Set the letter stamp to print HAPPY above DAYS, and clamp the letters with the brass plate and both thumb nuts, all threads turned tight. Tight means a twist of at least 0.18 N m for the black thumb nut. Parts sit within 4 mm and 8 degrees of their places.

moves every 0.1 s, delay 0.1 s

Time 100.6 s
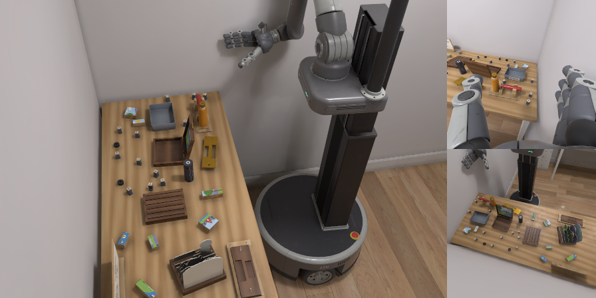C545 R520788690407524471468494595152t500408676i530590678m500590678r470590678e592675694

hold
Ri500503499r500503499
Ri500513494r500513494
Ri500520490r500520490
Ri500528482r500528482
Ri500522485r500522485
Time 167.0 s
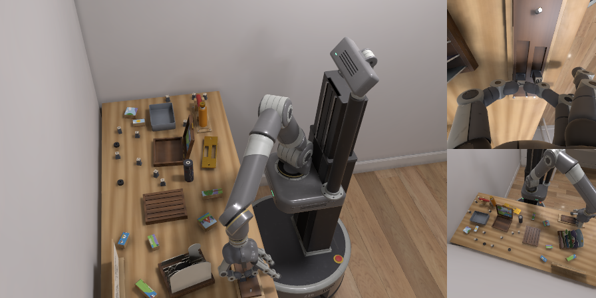C545 R523848446511598487598491519008t500483658i530605671m500513660r470610669e549751544

Rt500500499m500500501r500501500
Rt500499500m500502500
Rt500497500m500503500
Rt500495500m500505500
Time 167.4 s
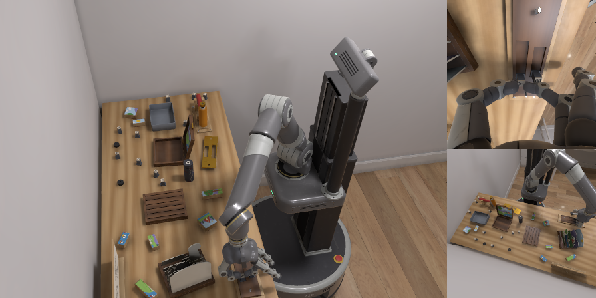C545 R523848446511598487598491519008t500482657i530605671m500514661r470611668e549751544

Rt500491500i500510494m500510500r500507495
Rt500493500i500514490
Ri500515489
Ri500511491m500504500r500505496
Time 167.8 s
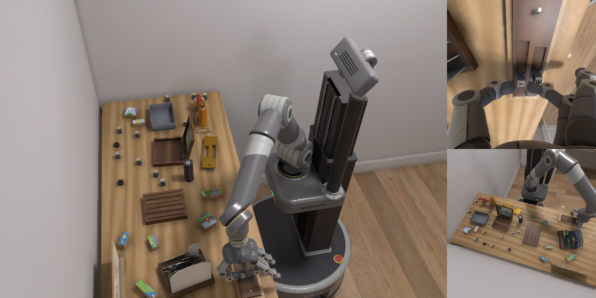C545 R523848446511598487598491519022t500475658i530612667m500521660r470614666e549751544

Ri500507494m500504500r500505496
Ri500504497r500505496
Rm500503501r500505496
R500497501i500501499r500505495
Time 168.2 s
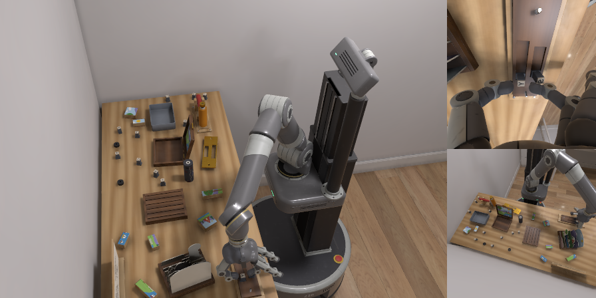C545 R523848446512598487598491519028t500473657i530623658m500524659r470619662e549751544

R501492501m500502502r500505496
R501487500501500501500m500500501r500504496
R500487499504500503500m500499500
R500487499506500506500r500505496
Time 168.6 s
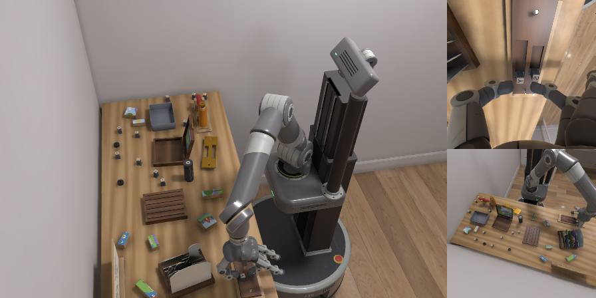C545 R523845447511599487598492519030t500473658i530624657m500526661r470621660e550751544

R501485499508500507500r500503497
R501486499507500507500r500504496
R500491499505500505500m500499500r500501499
R500495500503500502500r500501499
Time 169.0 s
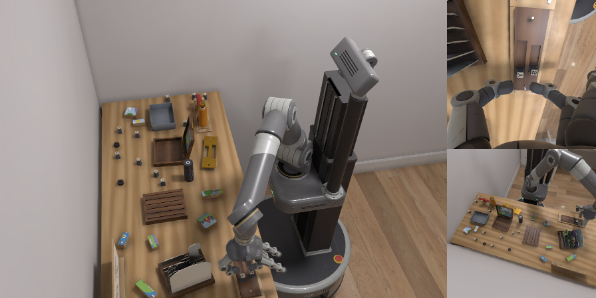C545 R523839446502600497598499519029t500473658i530624657m500525660r470624658e552751540

hold
hold
Rt500500501
Rt500493508i500496504m500508507r500495504
Rt500475518i500485512m500528518r500485512
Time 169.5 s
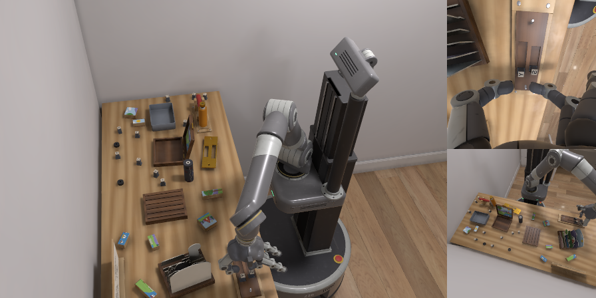C545 R523837446500600500598500519028t500473658i530624657m500525660r470625657e552752539

Rt500450520i500474518m500551519r500474518
Rt500447512i500471517m500556510r500471517
Rt500459503i500479511
Rt500476496
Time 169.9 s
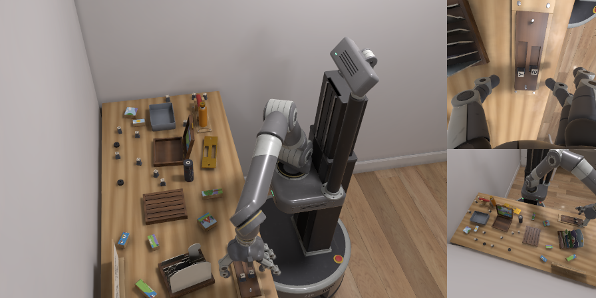C545 R523837446500600500598500519116t500432680i530602673m500571681r470602673e552752539

Rt500488497m500506499
Ri500498501m500503499
R500499500t500502499i500495500m500497499r500495500
R500496500t500511499i500487500m500488499r500487500
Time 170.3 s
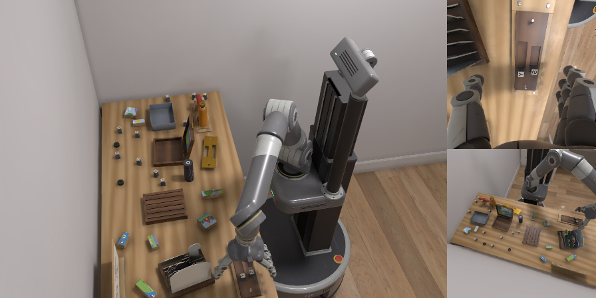C545 R523837446500600500598500519152t500408676i530591678m500590678r470591678e552752539

R500491500t500511500m500489500r500487500
R500484501t500510500i500489500m500489500r500488500
R497477503499501501500t500508500i500489500m500488500r500488500
R488471510495504504500t500507500i500488500m500488500r500488500
